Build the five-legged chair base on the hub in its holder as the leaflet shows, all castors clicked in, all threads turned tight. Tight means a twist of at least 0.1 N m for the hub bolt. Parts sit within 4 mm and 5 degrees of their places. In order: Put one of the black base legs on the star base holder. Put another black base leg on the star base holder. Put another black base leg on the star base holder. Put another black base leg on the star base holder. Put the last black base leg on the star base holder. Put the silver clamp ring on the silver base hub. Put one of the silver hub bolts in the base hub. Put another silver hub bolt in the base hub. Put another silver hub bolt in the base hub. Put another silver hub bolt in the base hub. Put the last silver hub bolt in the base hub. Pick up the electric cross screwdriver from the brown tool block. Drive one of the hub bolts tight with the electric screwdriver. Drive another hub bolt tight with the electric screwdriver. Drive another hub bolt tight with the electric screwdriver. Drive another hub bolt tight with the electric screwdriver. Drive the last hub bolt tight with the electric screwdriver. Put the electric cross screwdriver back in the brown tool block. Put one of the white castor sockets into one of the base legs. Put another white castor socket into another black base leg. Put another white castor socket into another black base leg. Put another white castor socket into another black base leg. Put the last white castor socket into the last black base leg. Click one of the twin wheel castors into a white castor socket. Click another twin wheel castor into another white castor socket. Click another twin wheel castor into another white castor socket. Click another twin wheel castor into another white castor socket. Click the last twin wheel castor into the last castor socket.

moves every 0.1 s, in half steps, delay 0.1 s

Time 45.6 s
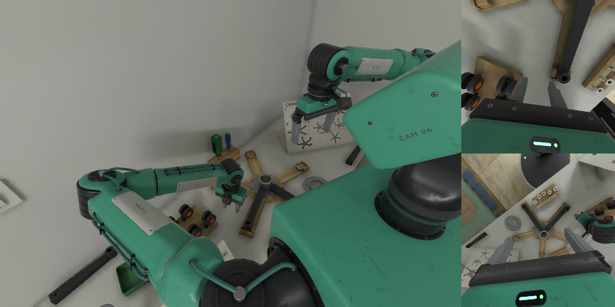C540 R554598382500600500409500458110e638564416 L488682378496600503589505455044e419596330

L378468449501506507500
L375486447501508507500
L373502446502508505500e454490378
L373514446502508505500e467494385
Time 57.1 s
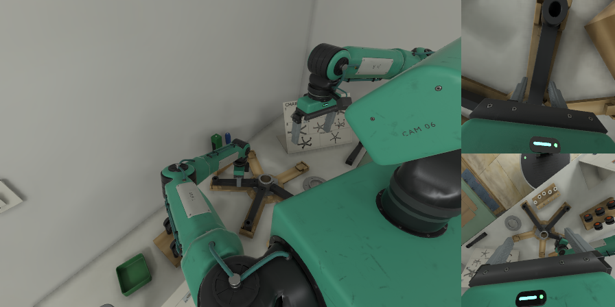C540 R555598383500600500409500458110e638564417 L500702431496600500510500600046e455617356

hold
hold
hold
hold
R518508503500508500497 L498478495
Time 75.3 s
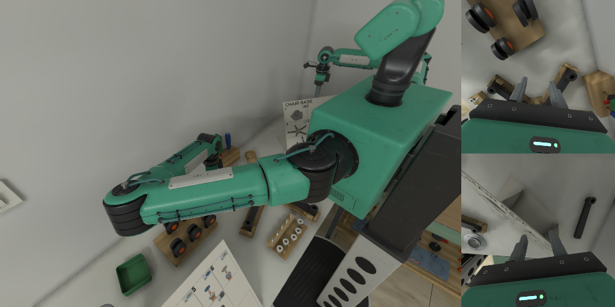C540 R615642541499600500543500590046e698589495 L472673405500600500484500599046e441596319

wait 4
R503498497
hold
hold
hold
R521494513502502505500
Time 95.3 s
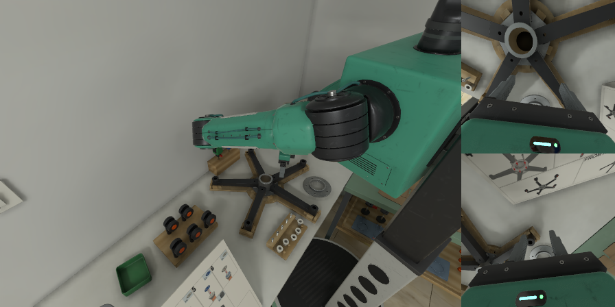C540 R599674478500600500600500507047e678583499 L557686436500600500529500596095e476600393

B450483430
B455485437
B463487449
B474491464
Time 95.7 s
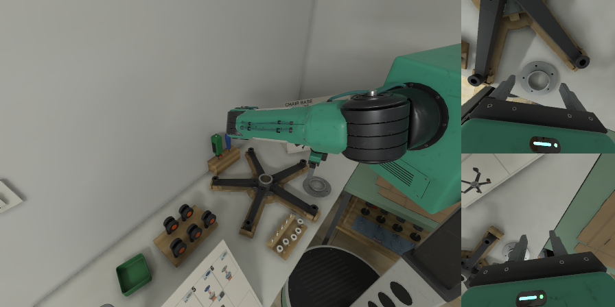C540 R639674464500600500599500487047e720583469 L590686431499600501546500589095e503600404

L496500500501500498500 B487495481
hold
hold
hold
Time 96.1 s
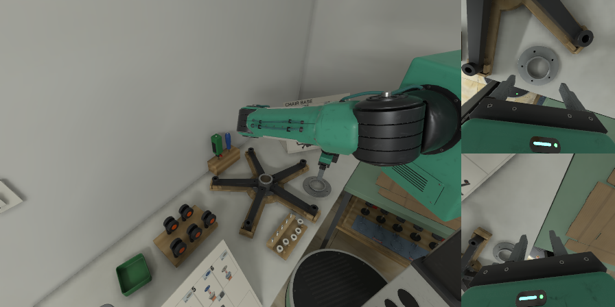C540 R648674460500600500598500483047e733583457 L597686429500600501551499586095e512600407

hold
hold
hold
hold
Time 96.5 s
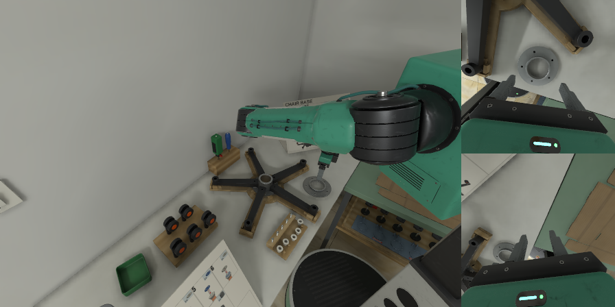C540 R648674460500600500598500483047e734583457 L597686428500600501551499586095e512600407

hold
L500514500
L501532498
L503552497
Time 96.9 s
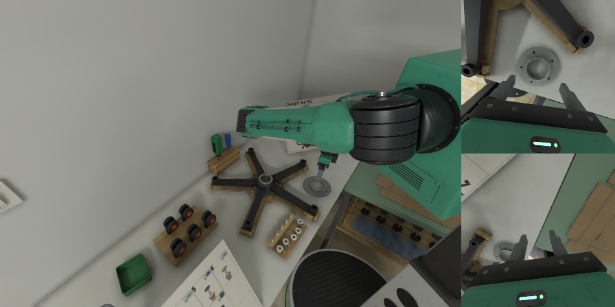C540 R648674460500600500598500483047e734583457 L597688429500600501550499586095e512600407

L503562499
L501556498e519526497
L499538497500500500500
L498518499
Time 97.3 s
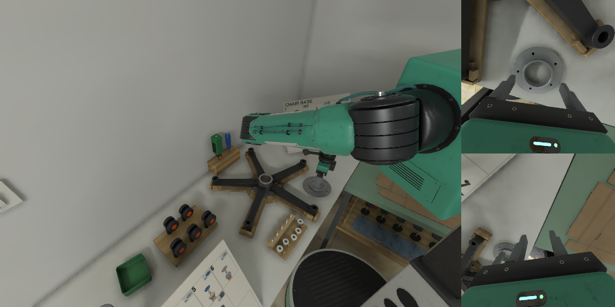C540 R648674460500600500598500483047e734583457 L598699429500600500551500586095e515607406

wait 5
L501500498
hold
hold
L501498498
hold
hold
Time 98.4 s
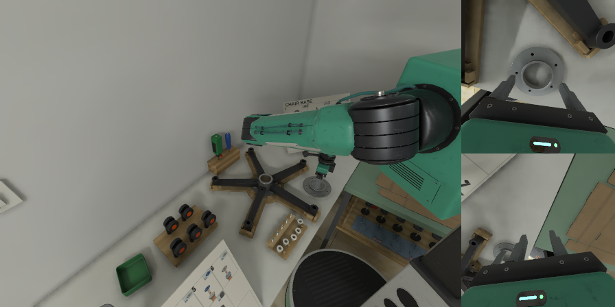C540 R648674460500600500598500483047e734583457 L598701429500600501551500586095e516608405

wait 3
L498522495
L496546494500498500500
L496546494
L497528497
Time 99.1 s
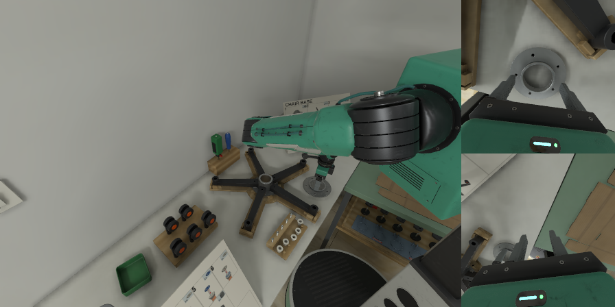C540 R648674460500600500598500483047e734583457 L598706428500600500550500587095e517610404

L499512497
hold
hold
L499498497500500500460
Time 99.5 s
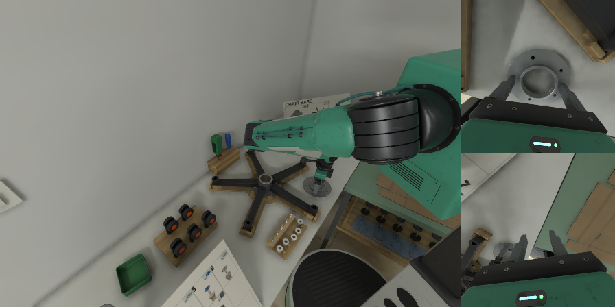C540 R648674460500600500598500483047e734583457 L597710428500600500550500587095e518613403

L499498497500500500460
L499498497500500500460
L501498498500500500490
L501498498500500500490
L501498498500500500490
hold
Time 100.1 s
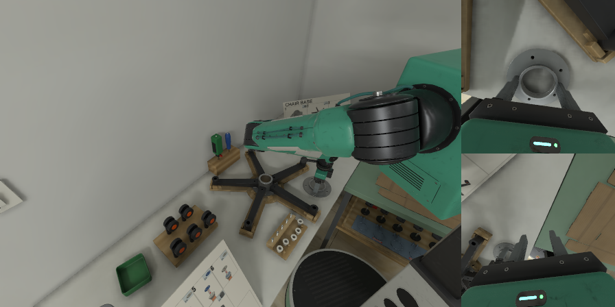C540 R648674460500600500598500483047e734583457 L598710428500600500550500587079e518613403

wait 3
L496478498e493484508
L487454499e479468509
L455434499e450452495
L422426496500498500500e425442476
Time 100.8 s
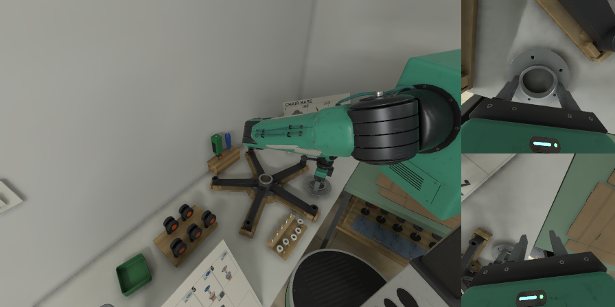C540 R648674460500600500598500483047e734583457 L597706429500600500550500587079e516610404

L393424498e408432461
L380430499500498500500e406430449
L371442499500498500500e409432437
L367456498e417438428
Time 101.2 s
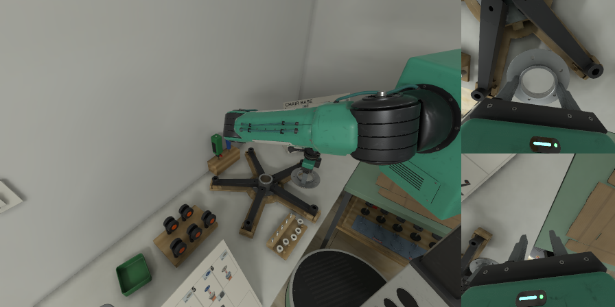C540 R648674460500600500598500483047e734583457 L577691428500600501549500587079e498596397

L363476498499496502500e426450421
L363494496e439460421
L377506495e455470434
L399510498500498500500e470480451
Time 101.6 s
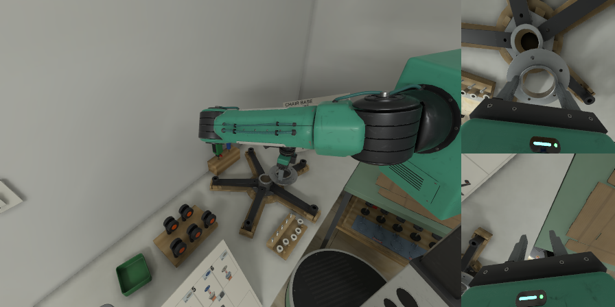C540 R648674460500600500598500483047e734583457 L549686428500600500547500588079e483586381

L432516498e484494470
L460516499e493502484
L484510498e499500497
Le501500503
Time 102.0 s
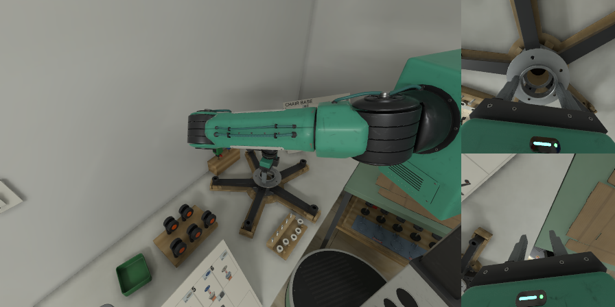C540 R648674460500600500598500483047e734583457 L533689428500600500546500589079e478583373

hold
hold
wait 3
L503498499
hold
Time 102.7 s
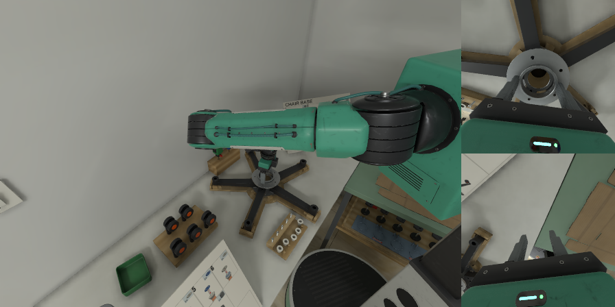C540 R648674460500600500598500483047e734583457 L532690428500600500546500589079e478583372

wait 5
L501498498
L501502498
L500506500502500501500
L500508500
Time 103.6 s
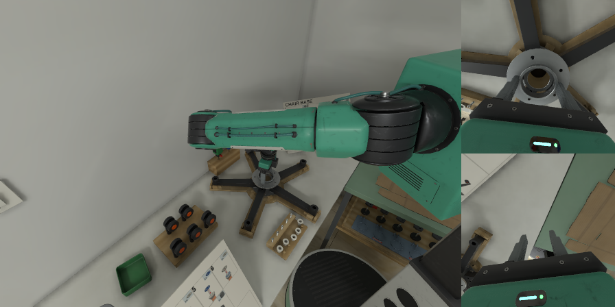C540 R648674460500600500598500483047e734583457 L532691428500600500546500589079e478583373

L501508498
L501508498
L501508498
L501508498
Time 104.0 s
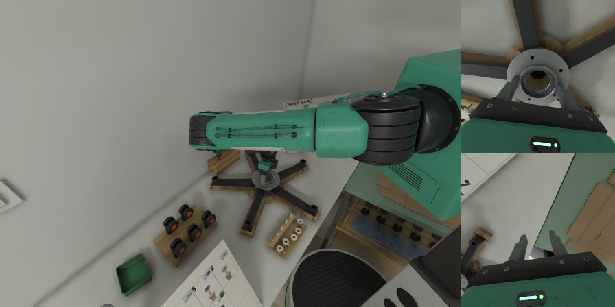C540 R648674460500600500598500483047e734583457 L532693429500600501546500589079e479585373

L501510498
L501510498
L503508499
L503508499
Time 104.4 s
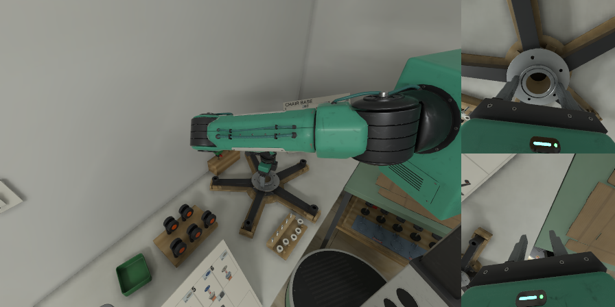C540 R648674460500600500598500483047e734583457 L532696429499600501546500589079e479586373

L501506498
hold
hold
L501500498500500500516
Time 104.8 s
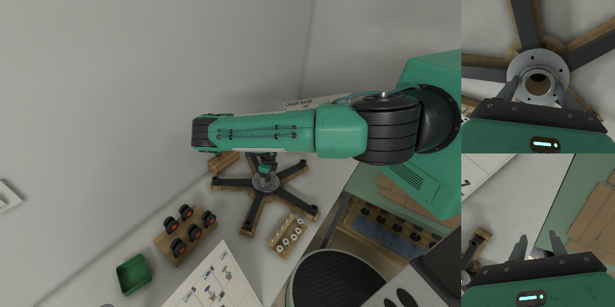C540 R648674460500600500598500483047e734583457 L532697429499600501546500589079e480587374

L501498498
hold
hold
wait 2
L502478494
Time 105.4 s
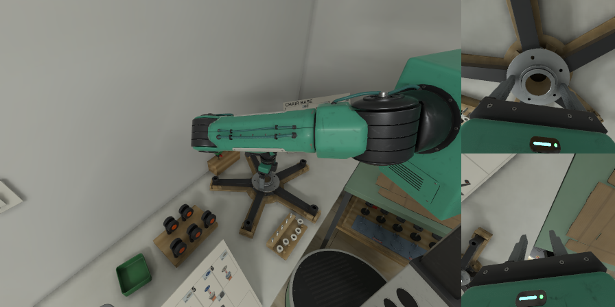C540 R648674460500600500598500483047e734583457 L532697429500600500546500589095e480587374

L508460486500502500482
L523456453500506500500e485478479
L538466416500512500463e484484470
L551480391500516500500e485496464
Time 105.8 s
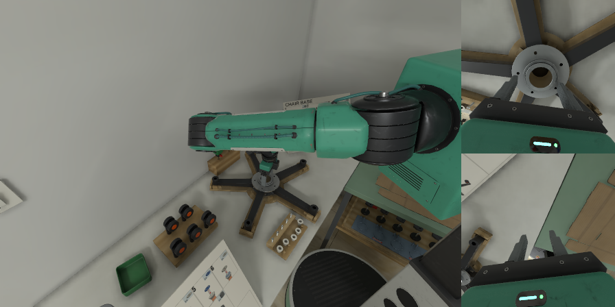C540 R648674460500600500598500483047e734583457 L534691425500600500548500588077e478584371

L555494380500518500481e489510463
L557506376500520500500e496522468
L557510381500518500487e499526476
L550512393498516499500
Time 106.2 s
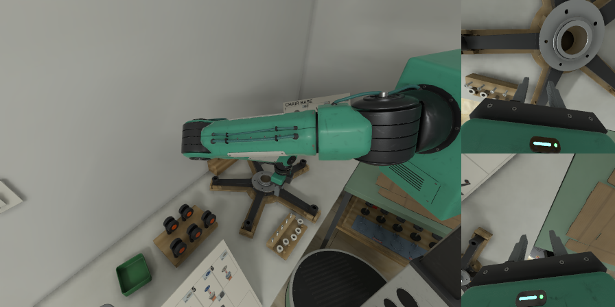C540 R648674460500600500598500483047e734583457 L545689401500600501559499581039e475585363

L542514413498512499497
L528520442500508500500
L516522466500506500500
L506516485
